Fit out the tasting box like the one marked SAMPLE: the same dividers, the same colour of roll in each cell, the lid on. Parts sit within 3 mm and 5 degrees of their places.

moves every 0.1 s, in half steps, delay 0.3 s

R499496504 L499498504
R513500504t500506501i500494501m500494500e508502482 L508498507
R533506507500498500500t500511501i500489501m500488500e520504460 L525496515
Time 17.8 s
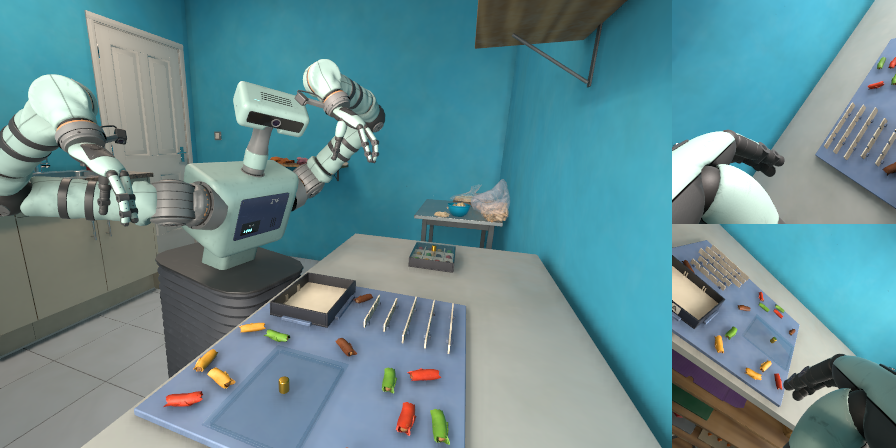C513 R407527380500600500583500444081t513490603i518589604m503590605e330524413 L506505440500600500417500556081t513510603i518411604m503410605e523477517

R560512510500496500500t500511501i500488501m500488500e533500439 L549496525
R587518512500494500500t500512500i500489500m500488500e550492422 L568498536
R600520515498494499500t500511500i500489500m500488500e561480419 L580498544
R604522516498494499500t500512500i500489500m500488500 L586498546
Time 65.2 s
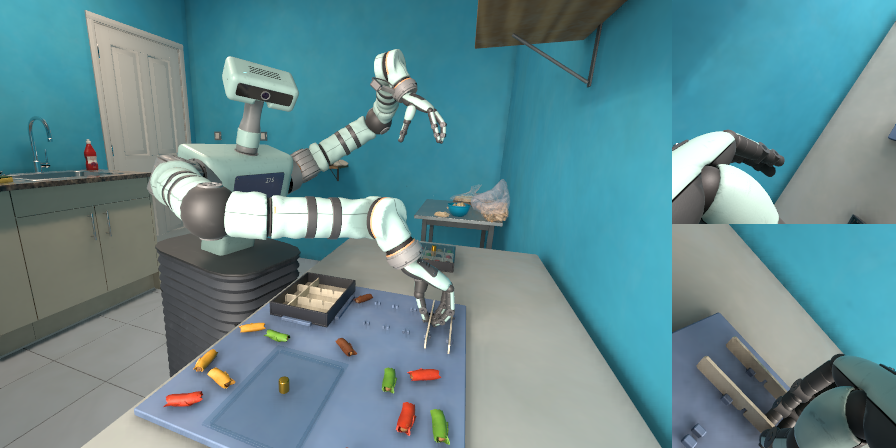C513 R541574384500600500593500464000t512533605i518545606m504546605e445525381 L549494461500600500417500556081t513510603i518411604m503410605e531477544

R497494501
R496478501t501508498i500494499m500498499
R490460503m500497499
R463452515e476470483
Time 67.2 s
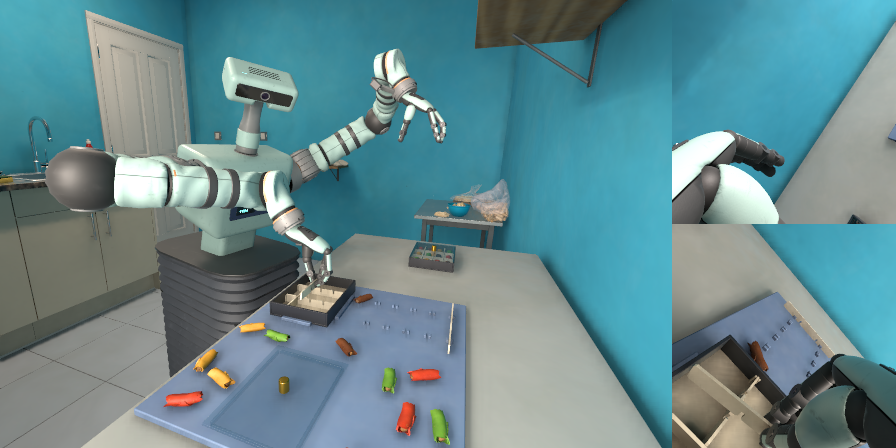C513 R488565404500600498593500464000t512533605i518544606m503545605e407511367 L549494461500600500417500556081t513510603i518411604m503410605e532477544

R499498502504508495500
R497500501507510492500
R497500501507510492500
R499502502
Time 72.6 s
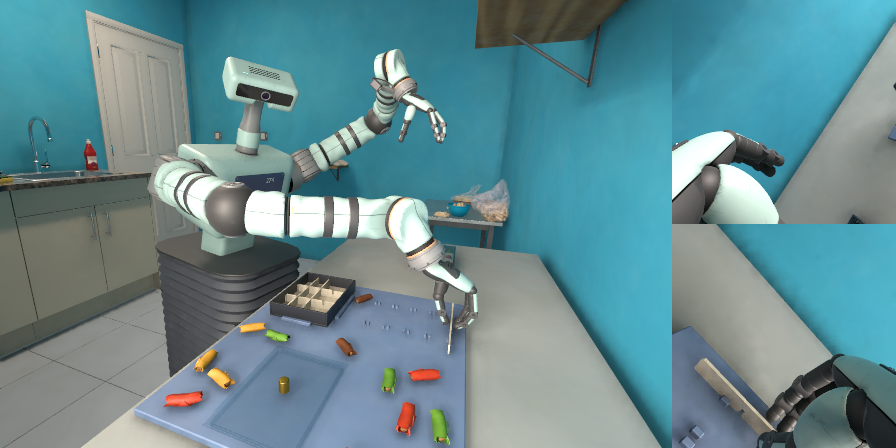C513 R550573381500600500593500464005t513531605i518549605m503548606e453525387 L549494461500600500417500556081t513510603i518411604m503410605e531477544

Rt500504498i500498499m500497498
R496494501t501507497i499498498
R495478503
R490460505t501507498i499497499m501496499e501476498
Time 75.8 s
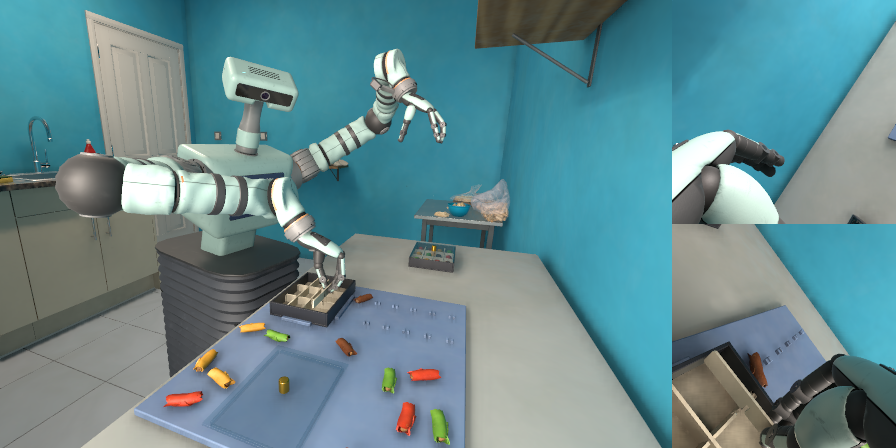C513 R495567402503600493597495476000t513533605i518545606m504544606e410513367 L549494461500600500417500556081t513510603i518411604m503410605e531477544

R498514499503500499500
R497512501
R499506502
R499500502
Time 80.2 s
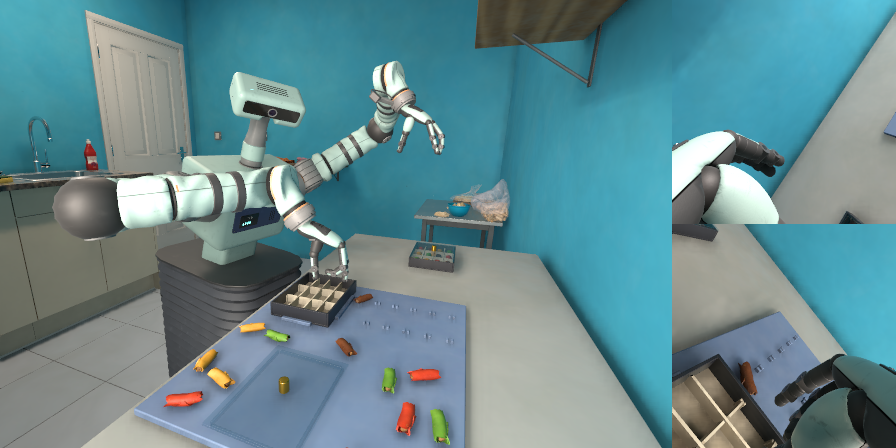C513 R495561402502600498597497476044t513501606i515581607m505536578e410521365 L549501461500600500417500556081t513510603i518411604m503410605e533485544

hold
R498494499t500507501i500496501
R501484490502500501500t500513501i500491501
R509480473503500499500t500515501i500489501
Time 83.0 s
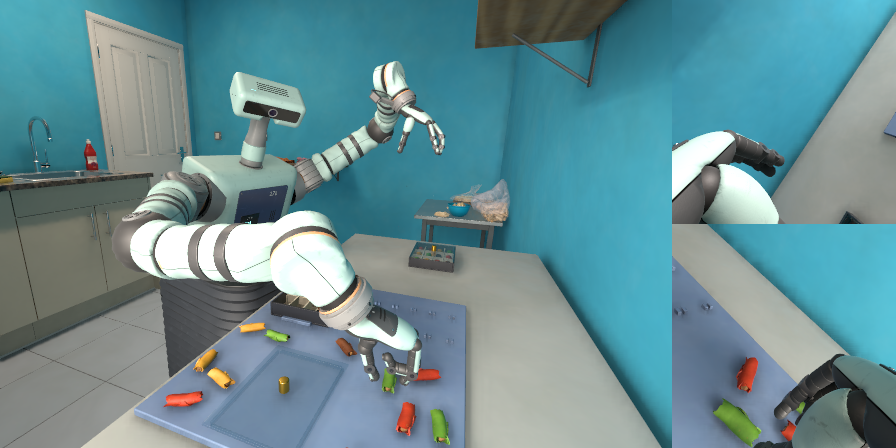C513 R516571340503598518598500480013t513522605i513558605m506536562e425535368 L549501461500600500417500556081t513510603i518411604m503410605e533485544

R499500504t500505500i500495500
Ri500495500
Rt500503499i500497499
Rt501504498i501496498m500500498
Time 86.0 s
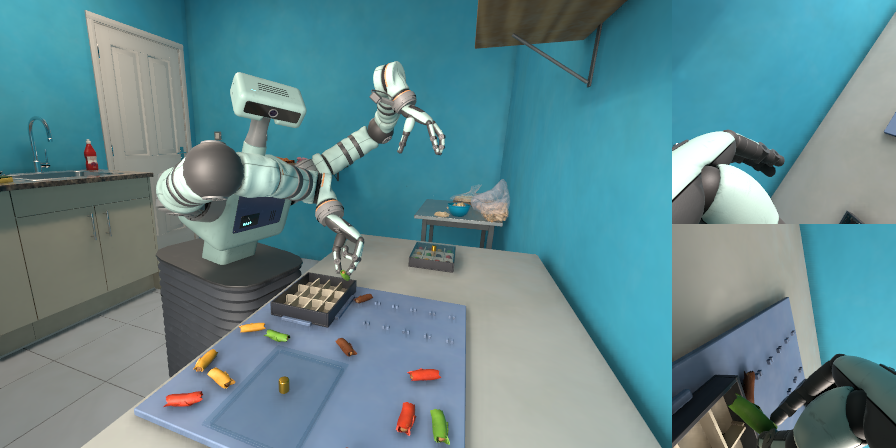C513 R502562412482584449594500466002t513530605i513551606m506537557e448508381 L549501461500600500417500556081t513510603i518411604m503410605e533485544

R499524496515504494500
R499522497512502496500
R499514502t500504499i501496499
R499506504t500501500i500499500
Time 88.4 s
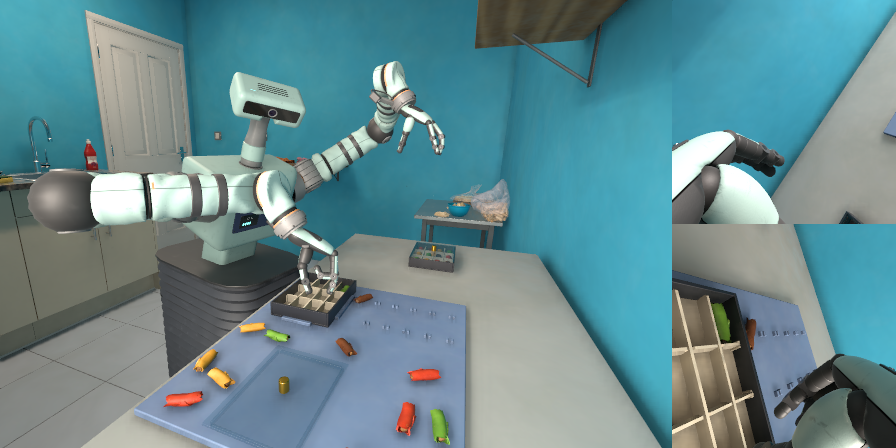C513 R488563387502597474600501510014t513521605i513559606m505536562e394517366 L549501461500600500417500556081t513510603i518411604m503410605e534485544

R465496435513468504500
R466496438513466504500
R466496438513466506500
R466496438512466508500
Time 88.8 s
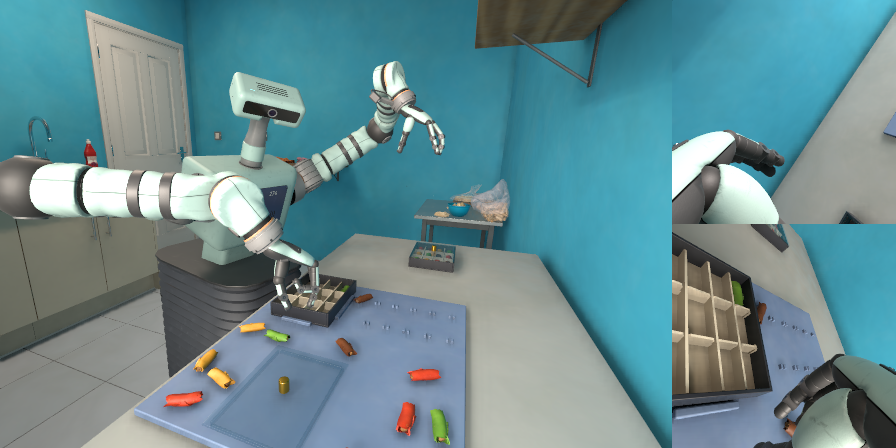C513 R481563372505599486594500533014t513521605i513559606m505536562e384514369 L549501461500600500417500556081t513510603i518411604m503410605e534485544

R465498440512466508500
R465496442511466510500
R467498442511466510500
R472502446509468511500e560544486
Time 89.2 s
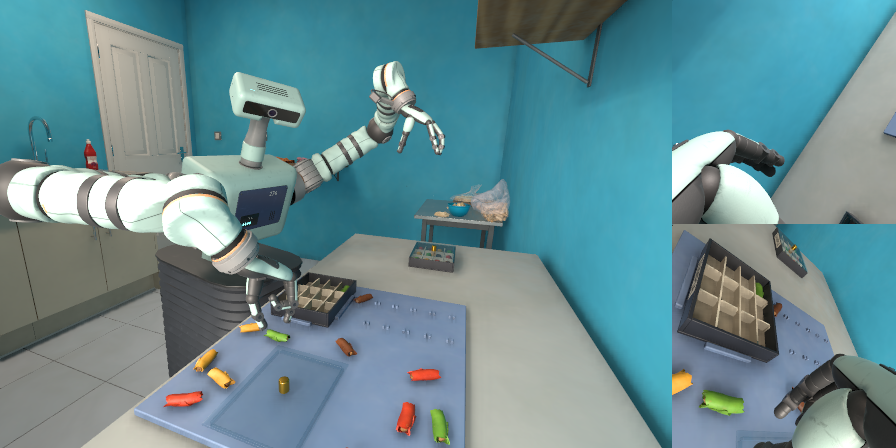C513 R473563358502600497583500556014t513521605i513559606m505536562e386517368 L549501461500600500417500556081t513510603i518411604m503410605e534485544

R476508454507472511500e566572486
R481514468505480510500e559574493
R487518481502488507500e546554496 L499498502
R494508494499494504500e527530501
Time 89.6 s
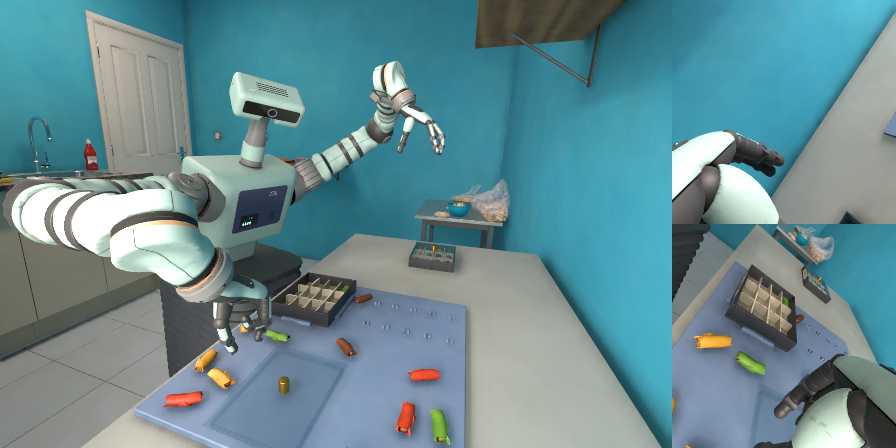C513 R466563345495600506567499574014t513521605i513559606m505536562e397527365 L549501461500600500417500556081t513510603i518411604m503410605e533485544

hold
hold
R501496504499500502500
hold
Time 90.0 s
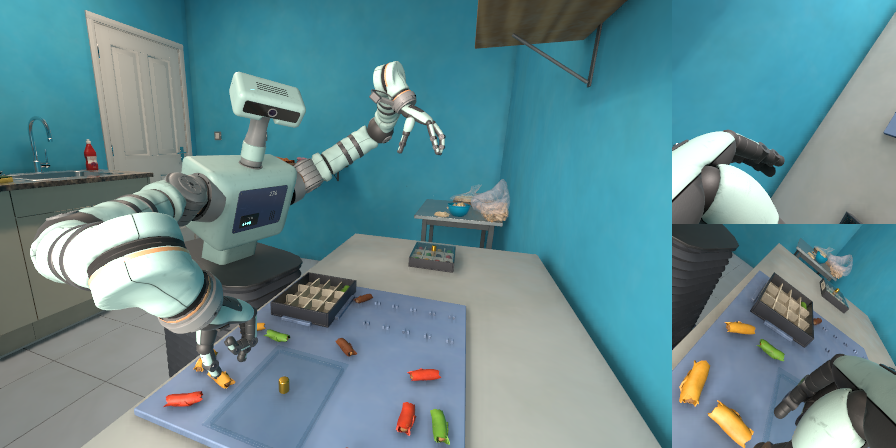C513 R464566341492599508561499579014t513521605i513559606m505536562e402534365 L549501461500600500417500556081t513510603i518411604m503410605e533484544

hold
hold
hold
R498496506
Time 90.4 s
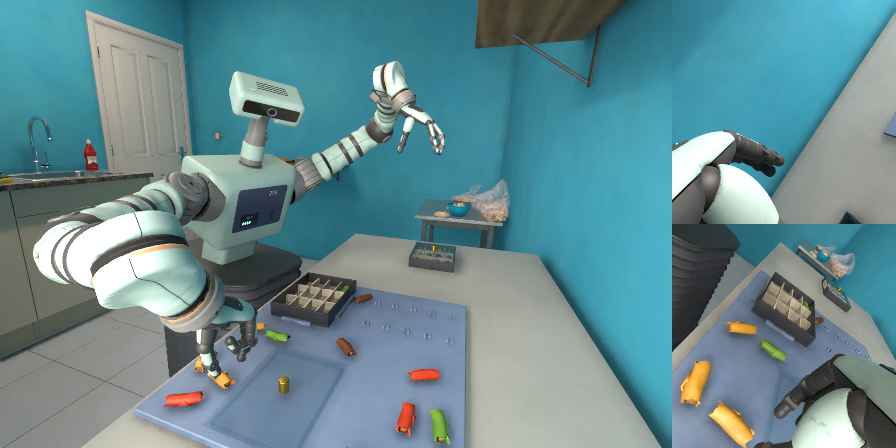C513 R464566341491599507561500580014t513521605i513559606m505536562e402534365 L549501461500600500417500556081t513510603i518411604m503410605e533484544

hold
hold
hold
R496516505500498500500
R493534508t500503500i500496500
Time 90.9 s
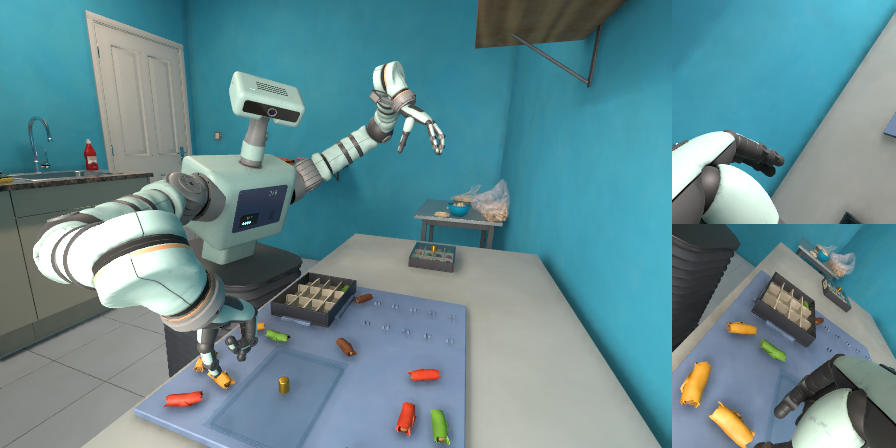C513 R464566341491599507561500579014t513521605i513559606m505536562e402534365 L549501461500600500417500556081t513510603i518411604m503410605e533484544

R493532508t500505500i500494500
R494522506t500505500i500494500
R496510505t500505500i500493500
Rt500504500i501493500
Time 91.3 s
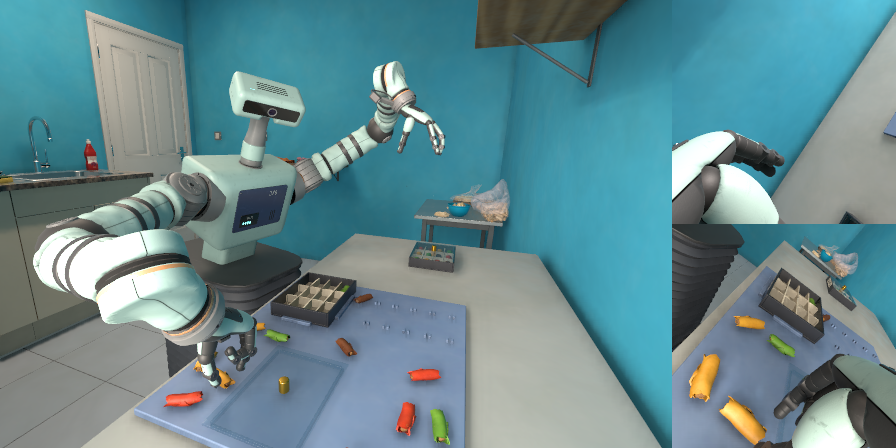C513 R463572342491599507560500580011t513523605i513556606m505536562e400537365 L549501461500600500417500556081t513510603i518411604m503410605e533484544

Rt500504500i501493500
Rt500503499i501495498m500501499
Rt501505498i501495497m501500498
Rm501500497
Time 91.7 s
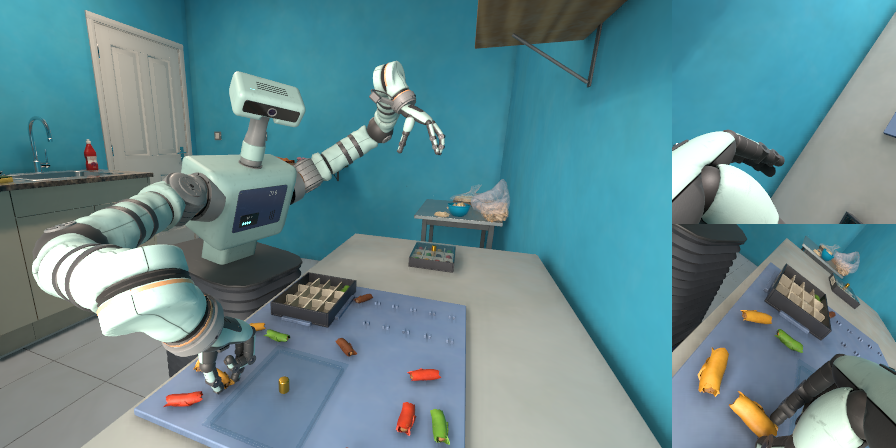C513 R463574343491599507560500580005t513526605i513551607m505536562e400538365 L549501461500600500417500556081t513510603i518411604m503410605e533484544

hold
R499494504i500497499m500500497
R499482504498504499500
R501466509497510497500
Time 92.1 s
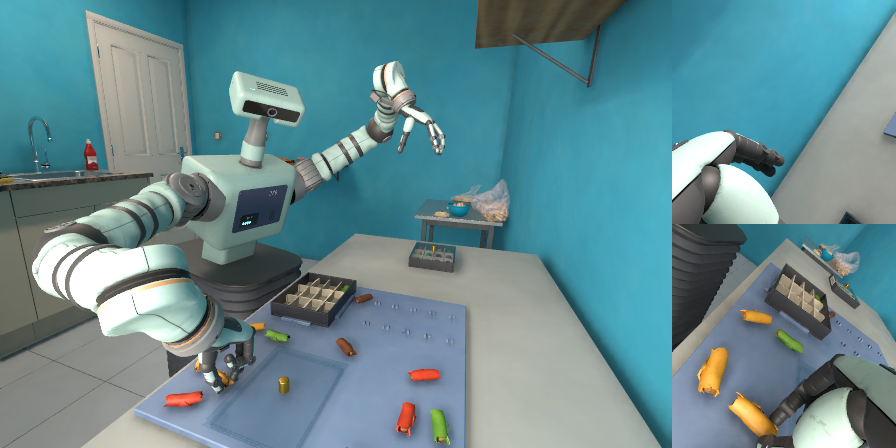C513 R463574342491599507560500580004t513527604i514549605m506536560e400538365 L549501461500600500417500556081t513510603i518411604m503410605e533484544

R509452524496522494500m500500498
R514446541492530491500
R521458558491534490500
R527474570491536490500
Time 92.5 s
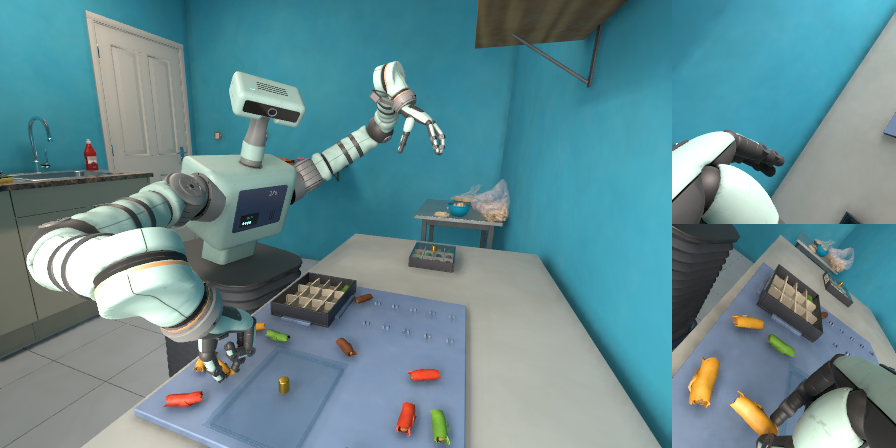C513 R464568344493600506567500574003t513527604i513550605m506536558e395535365 L549501461500600500417500556081t513510603i518411604m503410605e533484544

R532486574491536490500
R533494577490536492500
R533496577490536492500
R533496577490536492500
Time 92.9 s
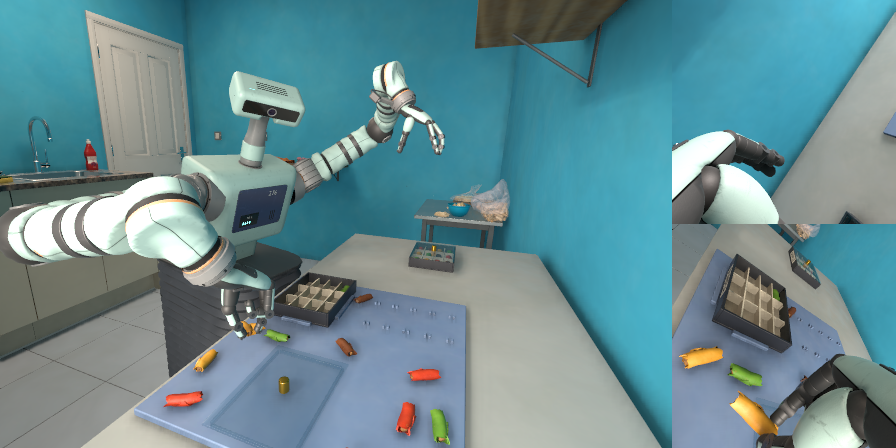C513 R470562358500600498584501554003t513527604i513550605m506537557e384530367 L549501461500600500417500556081t513510603i518411604m503410605e533484544

R533498579489534494500
R533498579489534496500
R533498579487536496500
R535498577487536496500
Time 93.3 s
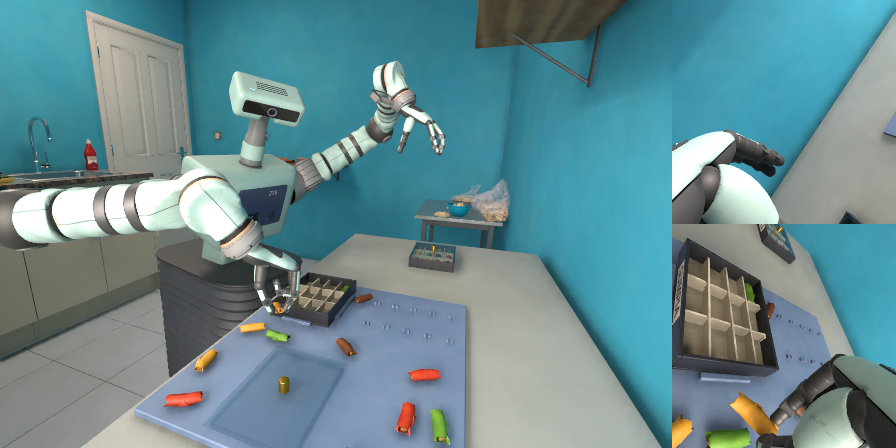C513 R477562374502599489595501530003t513527604i513550605m506536557e382526368 L549501461500600500417500556081t513510603i518411604m503410605e533484544

R535496577489536496500
R533496577490536499500
R533496577489536501500
R536496575487536500500
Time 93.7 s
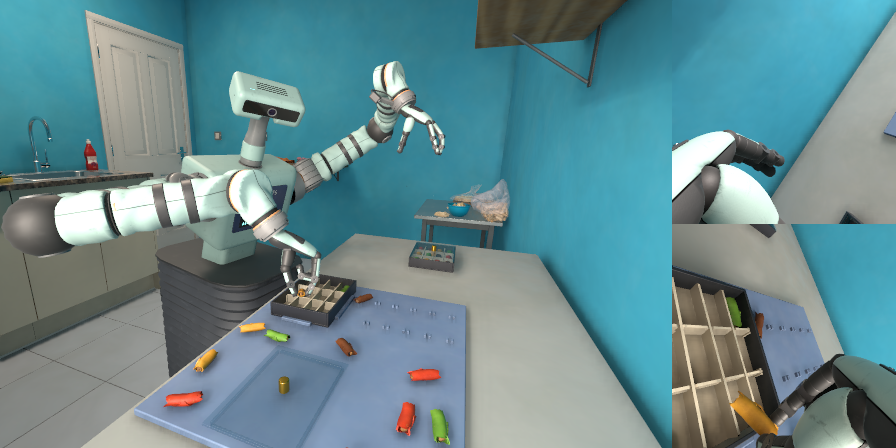C513 R485562390500598479600501503003t513527604i513550605m506537557e396529365 L549501461500600500417500556081t513510603i518411604m503410605e533484544

R533498570487534502500
R528498562489530502500
R520500547493522502500
R511502529496514501500
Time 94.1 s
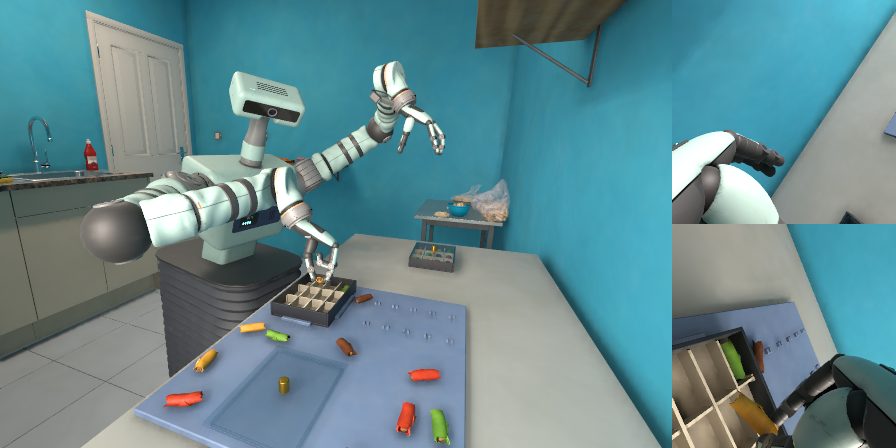C513 R492563406492595470597501477003t513527604i513550605m506537556e424528367 L549501461500600500417500556081t513510603i518411604m503410605e533484544

R504500514498508499500
hold
hold
R497498501
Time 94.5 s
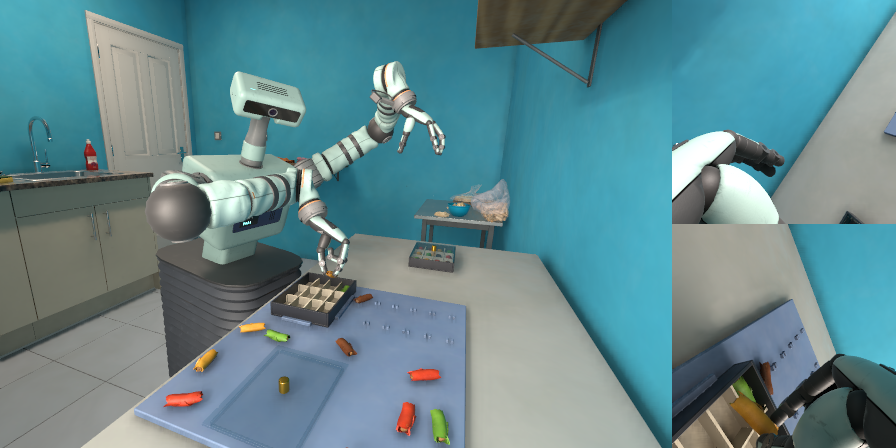C513 R495563413488594467594500466003t513527604i513550605m506537556e438523372 L549501461500600500417500556081t513510603i518411604m503410605e533484544

hold
hold
hold
R498498499
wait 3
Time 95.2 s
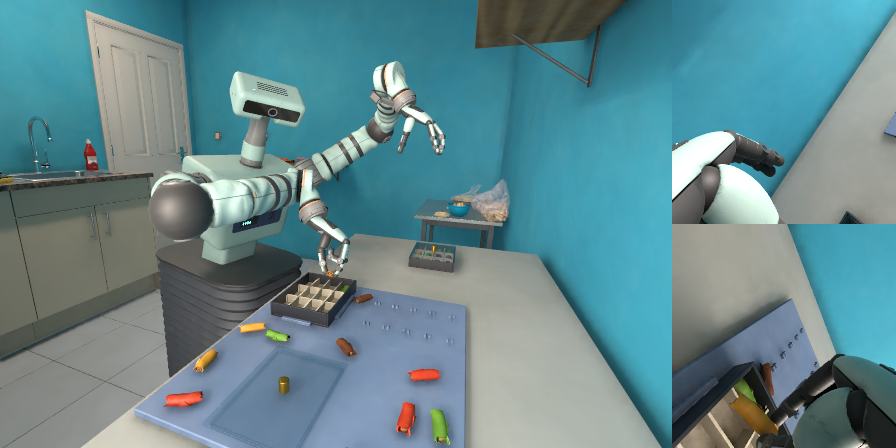C513 R495563413488594468594500466003t513527604i513550605m506537556e438523372 L549501461500600500417500556081t513510603i518411604m503410605e533484544

R496510501503500499500
R496524501505498497500
R497524501
R499514504t500503499e502526501
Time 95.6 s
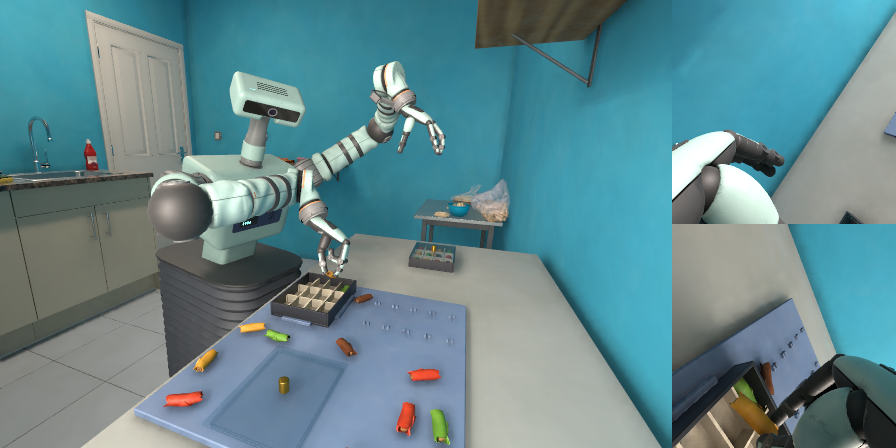C513 R495565413488594468594500466003t513527604i513550605m506537556e437524372 L549501461500600500417500556081t513510603i518411604m503410605e533484544

R499506504t500501500i500499500
Rt500499500i500501500
Rt500499500i500501500
R497498501t500498500i500502500
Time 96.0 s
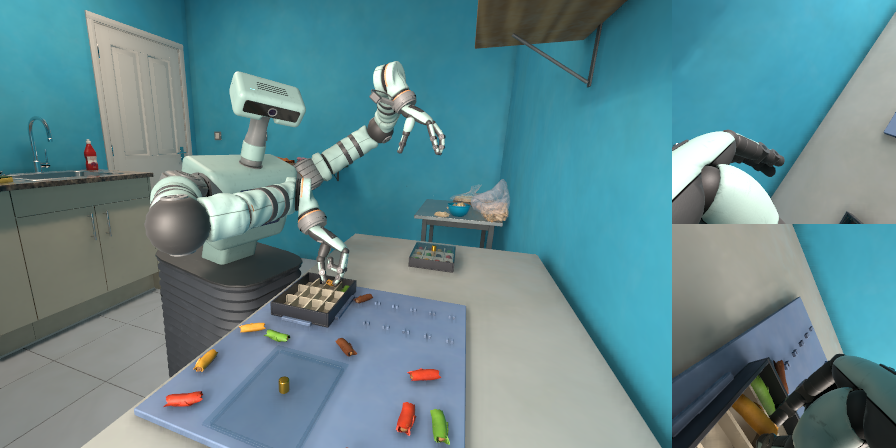C513 R495569413489595470594500466004t513527604i513550605m506537556e436529372 L549501461500600500417500556081t513510603i518411604m503410605e533484544

Rt500498500i500503500
Rt500498500i500502500
Ri500503500m500500502
R499494502
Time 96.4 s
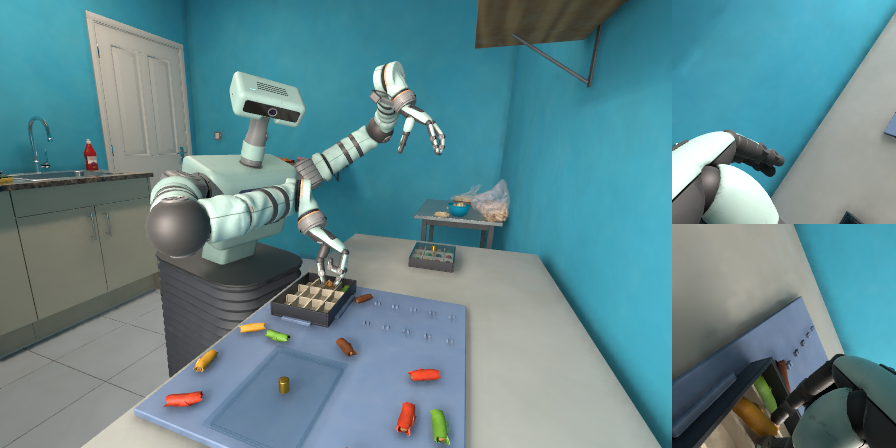C513 R495569413489595470594500466007t513525604i513552605m506536556e436529372 L549501461500600500417500556081t513510603i518411604m503410605e533484544

R498484499500498500500
R498474493503494499500t500497500i500503500m500500502
R503476472509484499500
R507482448513476498500m500500502
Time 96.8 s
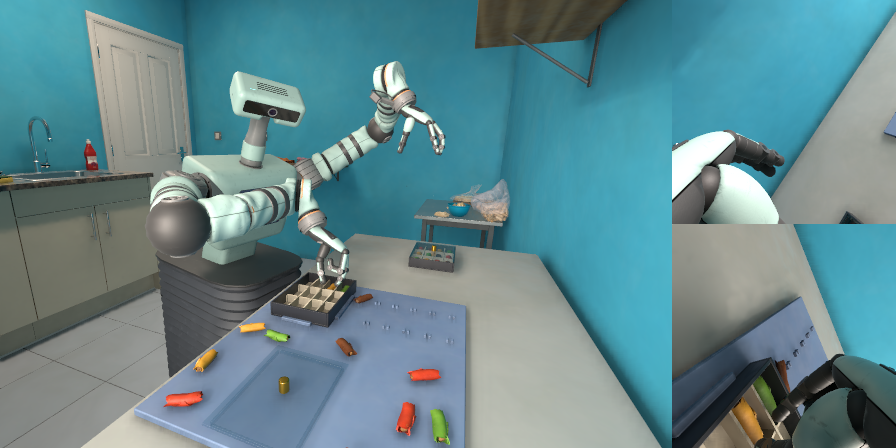C513 R495568413489595470594500467009t513524604i513555605m506536558e436528371 L549501461500600500417500556081t513510603i518411604m503410605e533484544

R506488432516470497500m500500502
R507494429516468495500
R509496429514470496500m500500502
R511496430513470498500
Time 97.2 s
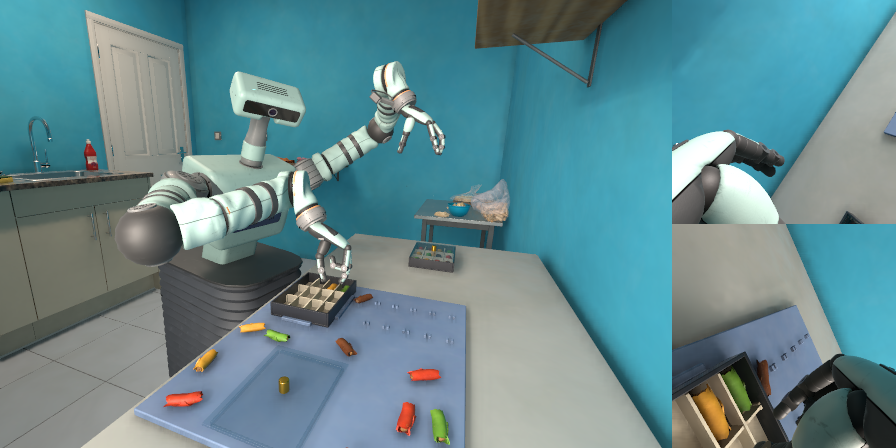C513 R497564403495597478599502483013t513521604i513557605m506536560e422533367 L549501461500600500417500556081t513510603i518411604m503410605e533484544

R511496430515468499500e466524499
R511498430515468501500e483526501
R512498428515468501500
R512496428514468503500
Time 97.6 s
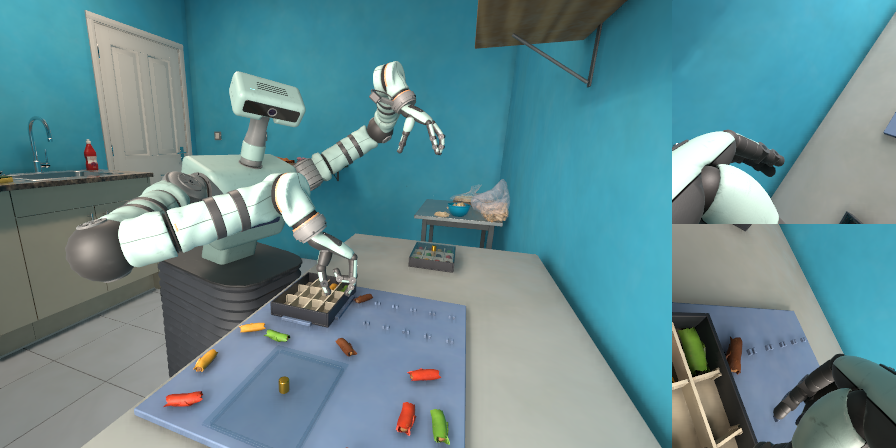C513 R500564387500599489600501506013t513521604i513557605m506536562e409538365 L549501461500600500417500556081t513510603i518411604m503410605e533485544

R511496430513470504500
R512498434513470504500
R510500438511472504500
R510502446509476503500
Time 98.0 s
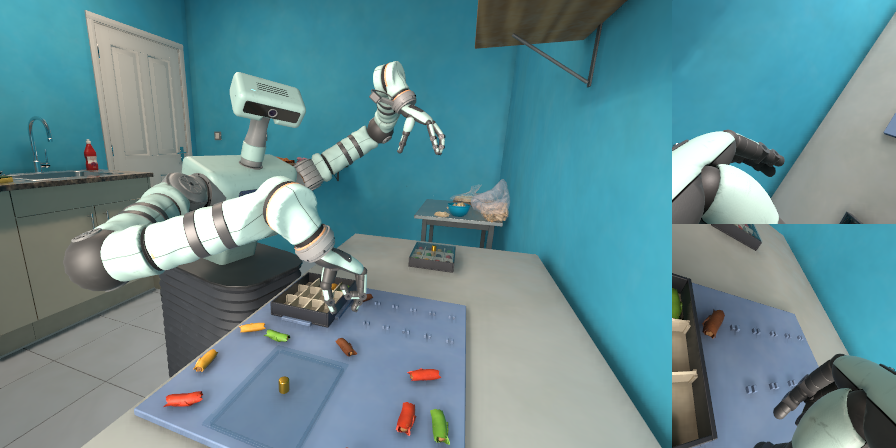C513 R502564371499600501596501530013t513521604i513557605m506536562e411541366 L549501461500600500417500556081t513510603i518411604m503410605e533485544

R506504462507482504500
R504504476503488503500
R499502489
hold
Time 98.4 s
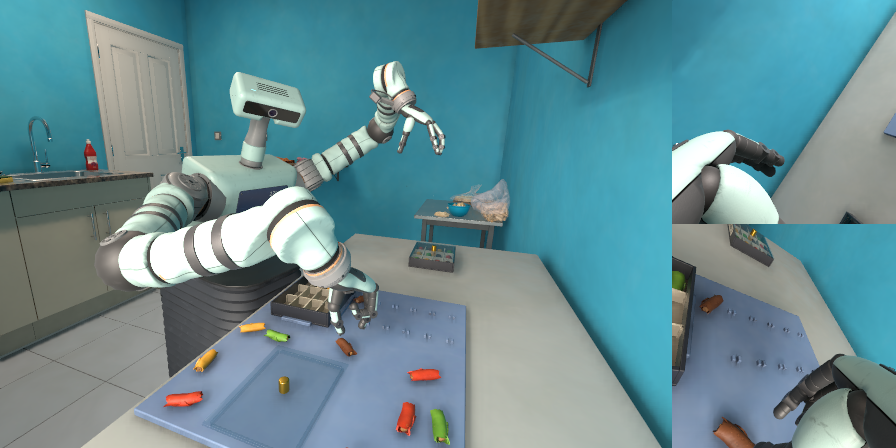C513 R505565360495599510588500547013t513521604i513557605m506536562e422541367 L549501461500600500417500556081t513510603i518411604m503410605e533485544

R497496503500500500500
hold
hold
R498518506500502500500
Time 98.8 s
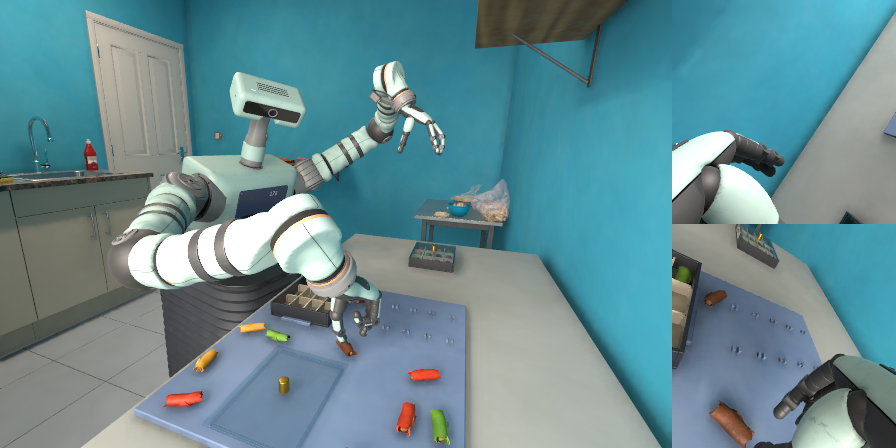C513 R505566358494599510587500549013t513521604i513557605m506536562e423541368 L549501461500600500417500556081t513510603i518411604m503410605e533485544

R496538511t500502500i499498500
R496536511498502499500t500504500i500496500
R496522507i500496500
R496510505t500504500i500495500
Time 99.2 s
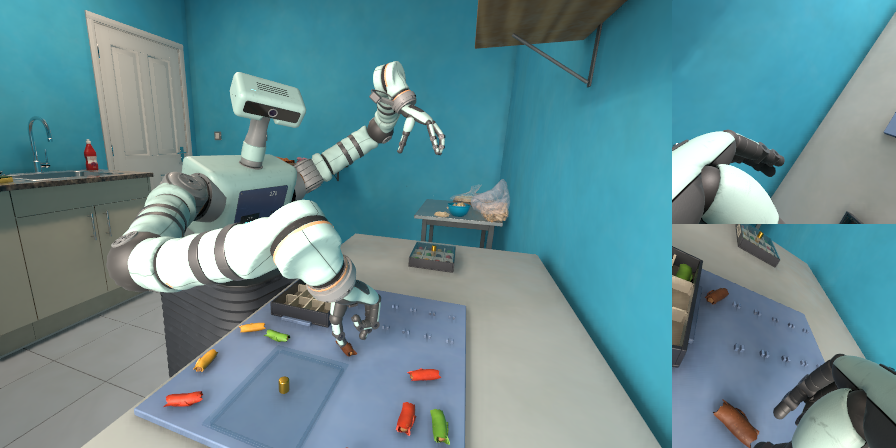C513 R505571359494599511587500548013t513521604i513557605m506536562e422543368 L549501461500600500417500556081t513510603i518411604m503410605e533485544

Rt500503500i500495500
Rt500503500i500495500
Rt500501500i500498500
Rt500503499i501496498m500500499
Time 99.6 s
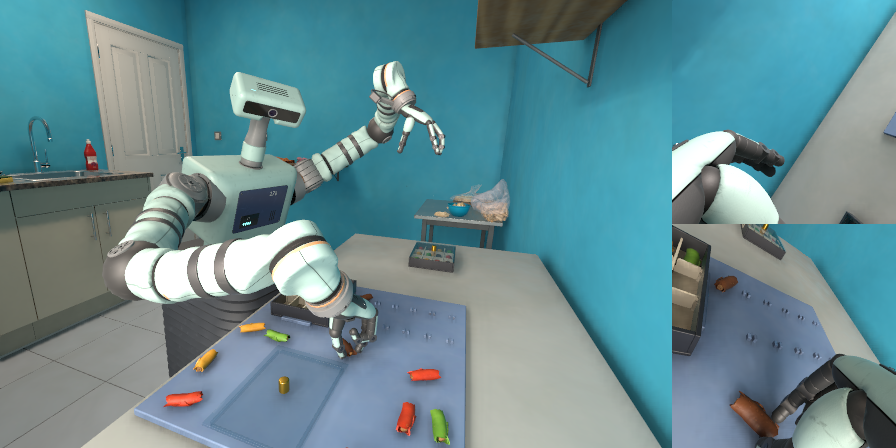C513 R504574360495599510588500548006t513526604i513552605m506536562e421546368 L549501461500600500417500556081t513510603i518411604m503410605e533485544

Rt500504499i501496498m500500498
Rt500505499i501495499m500500497
R499494502
R499482504498504499500m500500497
R496470507496508499500
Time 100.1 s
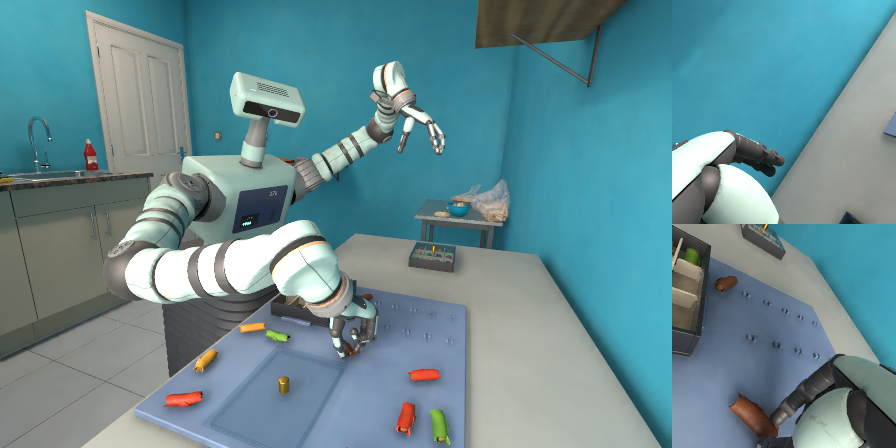C513 R504574360494599510588500548005t513526604i513550605m506536561e421546368 L549501461500600500417500556081t513510603i518411604m503410605e533485544

R491454520491516497500t501504499m500500498
R487446538487524494500
R483456557485530493500
R480472571485530495500
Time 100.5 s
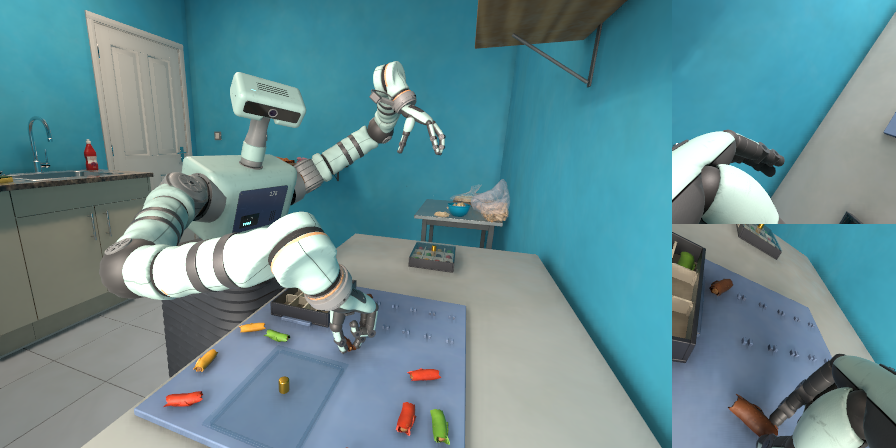C513 R504570361495600508590501544004t513527604i513550606m506537558e417543367 L549501461500600500417500556081t513510603i518411604m503410605e533485544

R478486577484530497500
R478494579484530497500
R477496581486530497500
R479496581485530499500
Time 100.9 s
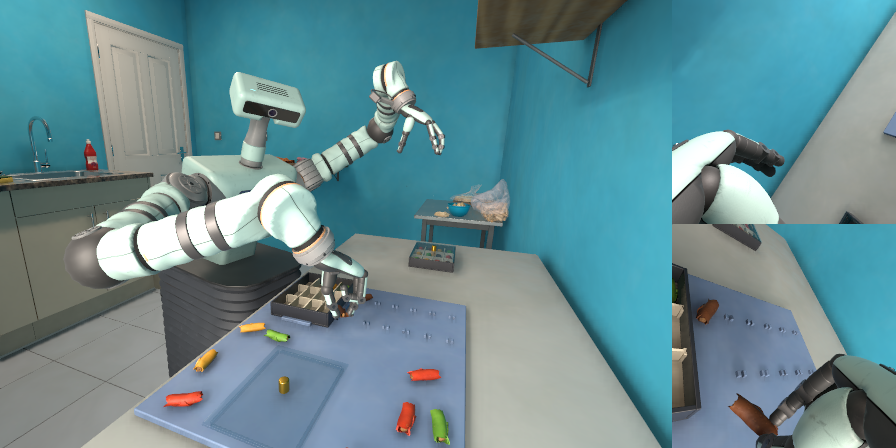C513 R500562373500600496597501523003t513527604i513550606m506536557e407538365 L549501461500600500417500556081t513510603i518411604m503410605e533485544

R479498580485530501500
R479498580485530501500
R479498580485530501500
R479498580487530502500
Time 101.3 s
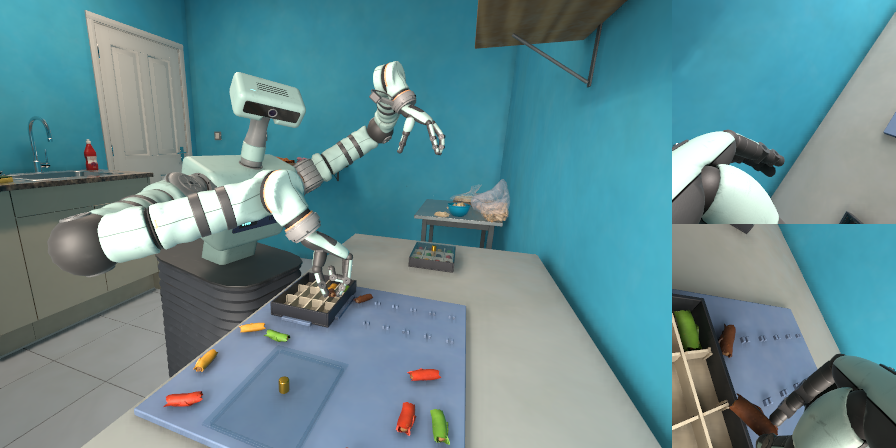C513 R496562390499599483600501500003t513527604i513550606m506536557e409533365 L549501461500600500417500556081t513510603i518411604m503410605e534485544

R480498571486530504500
R483500562488526504500
R488502547490518503500
R492502529495512503500
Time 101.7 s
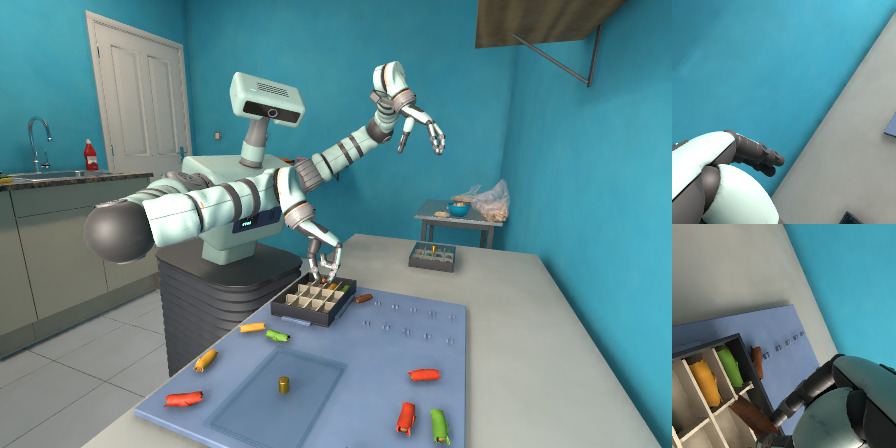C513 R491563407494596472597500477003t513527604i513550606m506536557e426526368 L549501461500600500417500556081t513510603i518411604m503410605e533485544

R496500513
R496498505500502500500
hold
hold
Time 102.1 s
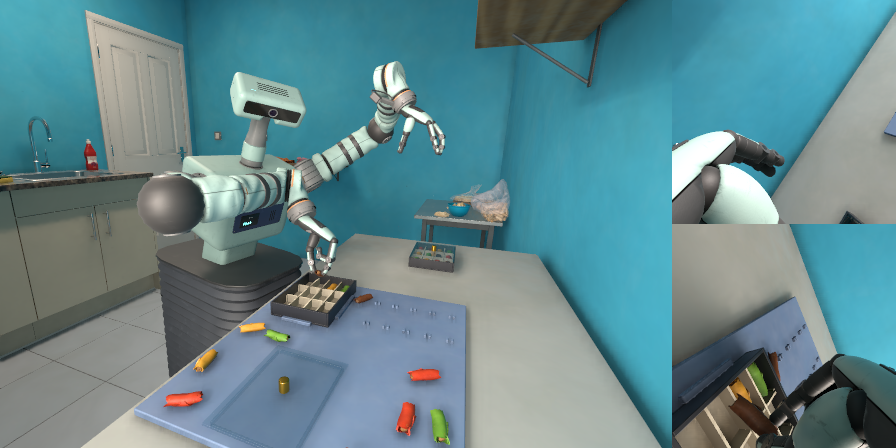C513 R489564415488594467594500466003t513527604i513550606m506536557e436519372 L549501461500600500417500556081t513510603i518411604m503410605e533485544

R499510502503504499500
R499524502505508497500e501532496
R499522502
R499514504t501503499i500497499
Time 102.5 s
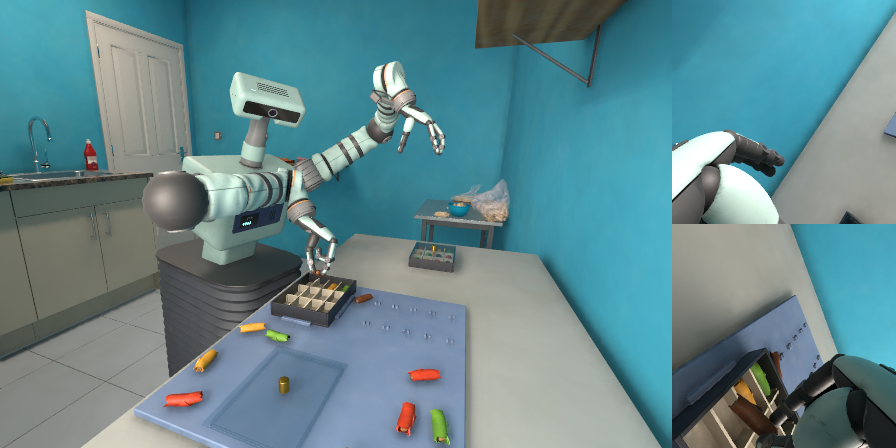C513 R489564415488594467594500465003t513527604i513550606m506536557e436520372 L549501461500600500417500556081t513510603i518411604m503410605e533485544

R499506504t500501500i500499500
R497502503t500499500i500501500
Rt500499500
Rt500498500i500502500
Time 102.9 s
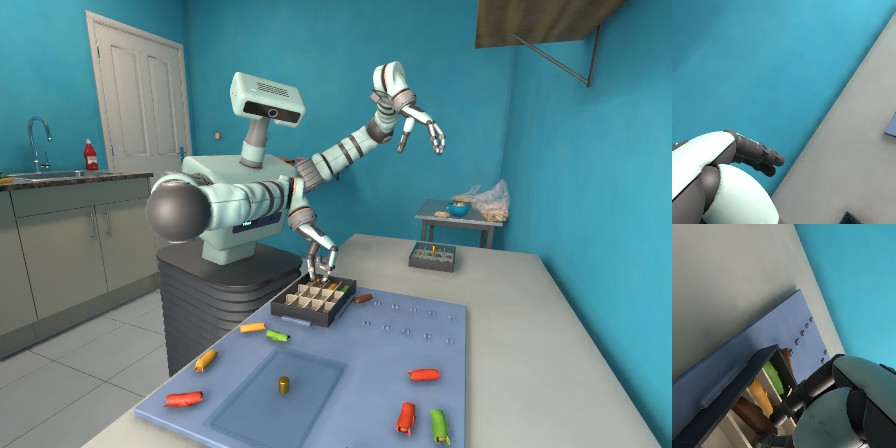C513 R489569415488595470593500462004t513527604i513550606m506536557e437524372 L549501461500600500417500556081t513510603i518411604m503410605e533485544

Rt500497500i500503500
Rt500497500i500503500
Ri500504500m500500501
R500494500502500501500t500499500m500500502
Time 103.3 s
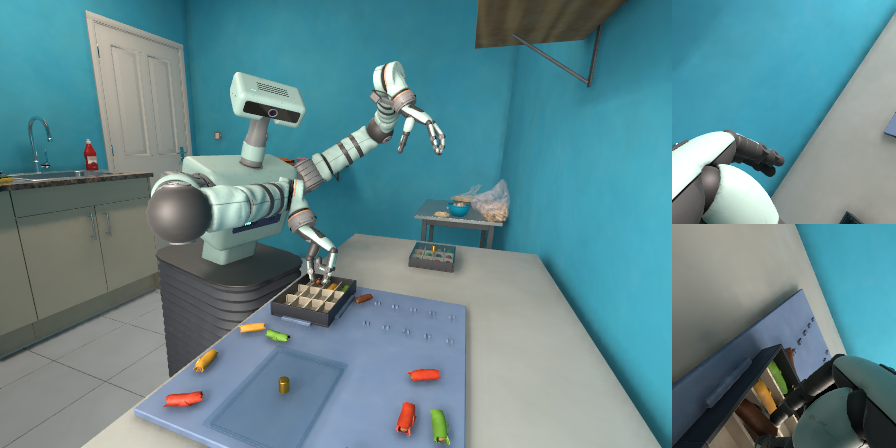C513 R489569416488595470593500462006t513525604i513551606m506536557e437524372 L549501461500600500417500556081t513510603i518411604m503410605e533485544

R501482496503504499500m500499503
R504472489505508497500t500499500i500502500
R514474465511518493500t500498500i500502499m499500502
R525482439516526491500
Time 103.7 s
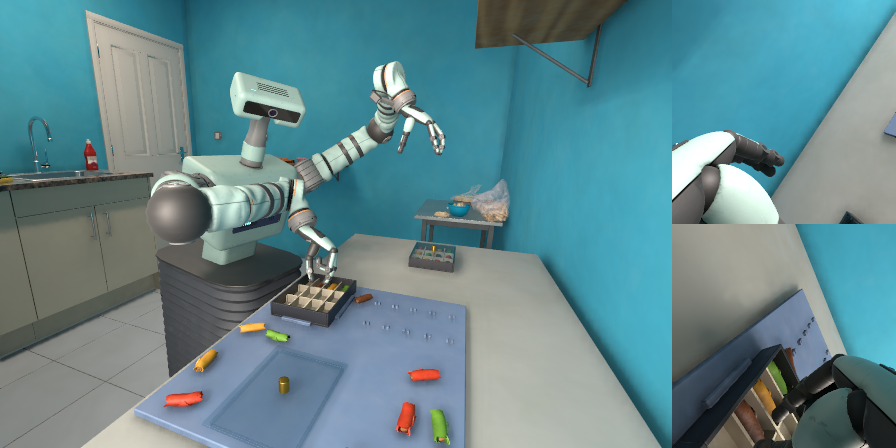C513 R489569415487595471592500462011t513523604i513555606m506536558e436523372 L549501461500600500417500556081t513510603i518411604m503410605e533485544

R531490426518530489500i499501500m500500502
R533496422516530489500m500501502
R533496422515530486500
R533496422516532484500e475528492
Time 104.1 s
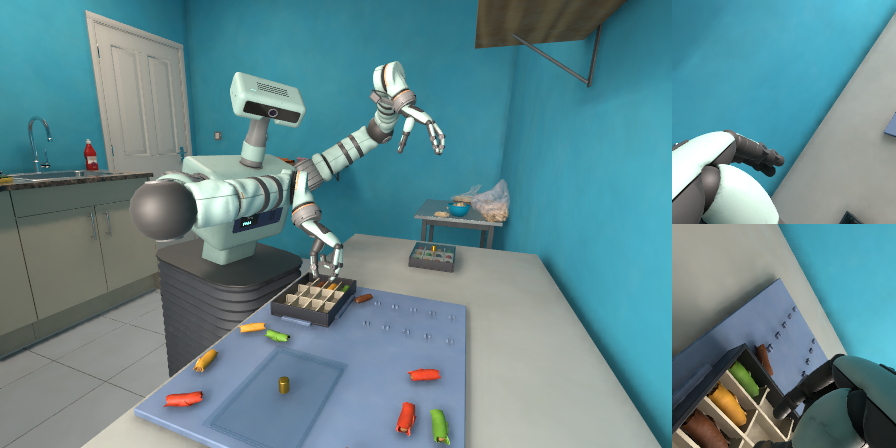C513 R493564406489598482585500448013t513521604i513557605m505536561e429524369 L549501461500600500417500556081t513510603i518411604m503410605e534485544

R532496424514532484500
R532498424512532483500
R532498424513532481500
R532498424513530481500
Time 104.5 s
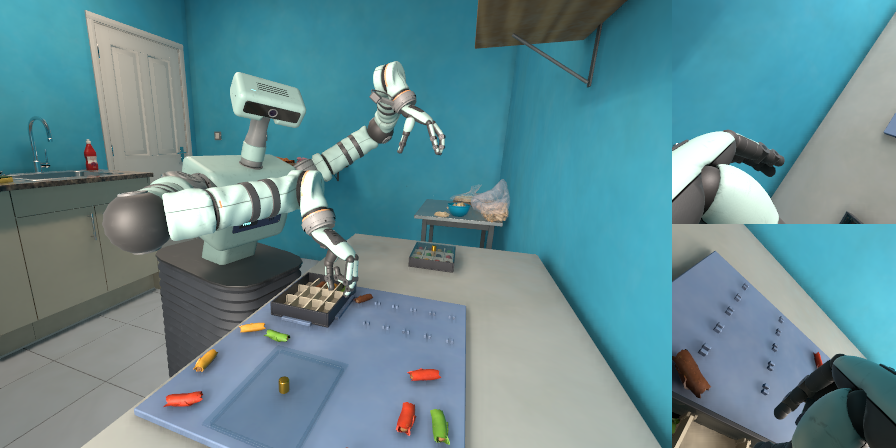C513 R501564389496600497571501429014t513521604i513558606m505537563e423528367 L549501461500600500417500556081t513510603i518411604m503410605e534485544

R531498426511530480500
R531498426509532480500
R531498426507532479500
R531498428505532479500
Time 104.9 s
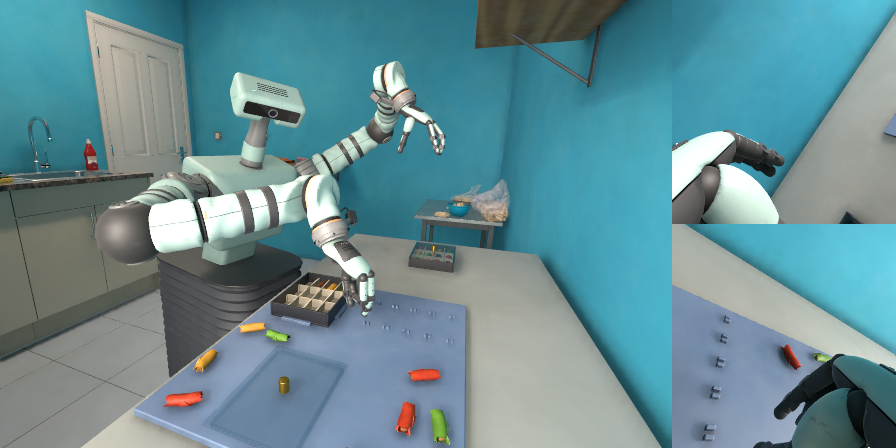C513 R509564372509599507552501415014t513521604i513558606m505537563e422531366 L549501461500600500417500556081t513510603i518411604m503410605e533485544

R529502432505530479500
R526506441505526480500
R520508458501520485500
R513508475499514489500
